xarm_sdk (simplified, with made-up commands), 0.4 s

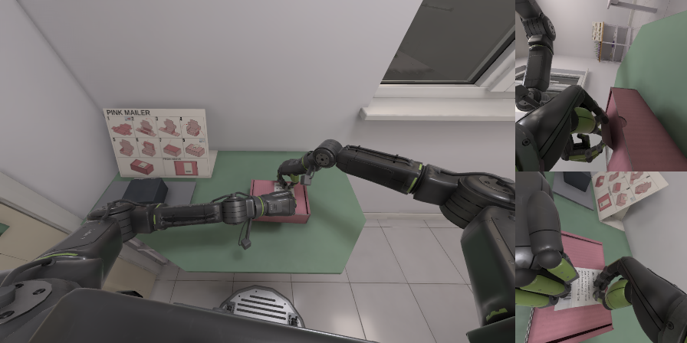R 507 -42 871, -3 -6 -100, 42 90 -7, 6, tips 15 36 124, 24 57 125, 6 57 125, -10 40 66, -22 39 60. L 428 -49 878, 70 -28 -66, 11 95 -28, 0, tips 8 -51 120, 19 -39 120, 6 -45 63, -10 -43 56, -22 -41 51. Base. Head 9 49. Camera 101 11 1404, 65 10 -75, 15 -99 0
right.set_servo_cartesian([507.3, -41.9, 871.5, -176.1, 0.0, 155.1])
right.set_gripper_position(52)
right.move_thumb(15.0, 36.2, 124.4)
right.move_index(23.7, 57.1, 125.2)
right.move_middle(6.4, 57.2, 125.4)
right.move_ring(-9.8, 40.4, 66.1)
right.move_little(-21.5, 39.4, 59.8)
left.set_servo_cartesian([428.4, -48.9, 878.2, -156.8, 44.1, -170.0])
left.set_gripper_position(0)
left.move_thumb(8.0, -51.4, 120.2)
left.move_index(18.9, -39.1, 120.4)
left.move_middle(6.3, -45.2, 62.8)
left.move_ring(-10.1, -42.6, 55.8)
left.move_little(-21.7, -41.4, 51.2)
base.move(0.0, 0.0, 0.0)
head.move(8.5, 48.6)

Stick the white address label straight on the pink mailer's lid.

right.set_servo_cartesian([506.6, -41.7, 863.7, -176.0, 0.1, 155.1])
right.set_gripper_position(50)
right.move_thumb(15.4, 36.0, 124.9)
right.move_index(23.2, 57.0, 125.6)
right.move_middle(6.4, 57.3, 125.4)
right.move_ring(-9.8, 40.2, 66.4)
right.move_little(-21.3, 39.4, 59.9)
left.set_servo_cartesian([427.8, -48.7, 878.7, -156.8, 44.1, -170.1])
left.move_thumb(16.4, -58.3, 118.0)
left.move_index(19.3, -36.3, 119.1)
left.move_middle(6.4, -44.4, 62.9)
left.move_ring(-10.6, -42.6, 56.0)
left.move_little(-21.0, -40.6, 51.9)
base.move(-0.1, 0.0, 0.0)
head.move(8.4, 48.7)
